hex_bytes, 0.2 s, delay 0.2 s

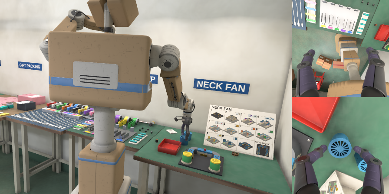R 303 504 1303, 0 100 -1, -11 1 99, 67, tips 0 -42 146, 0 42 147. L -235 99 1321, 0 100 0, 99 0 -16, 126, tips 0 75 146, 0 -74 147. Base. Camera 558, 1 18 98, 100 -7 0

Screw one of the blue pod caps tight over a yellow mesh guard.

8048008048008008007A280081D8008007DE800800800800800800800000800800800800800800800800800
